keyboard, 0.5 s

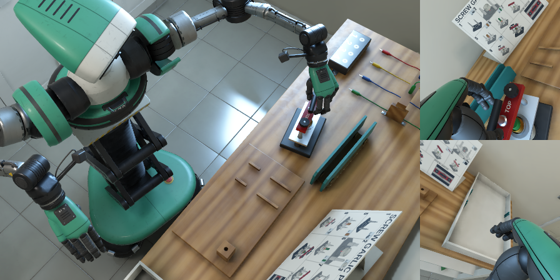R -318 1054 356, 0 100 0, 65 0 -76, 96, tips 15 -12 123, 21 106 124, 4 106 125, -13 107 122, -28 104 102. L 307 1157 804, 0 100 0, -38 0 92, 40, tips 15 -19 124, 24 -75 126, 6 -74 125, -10 -40 66, -21 -39 60. Base. Camera 2223, -1 86 50, 100 2 0

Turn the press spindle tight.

L> s2 e15 x1
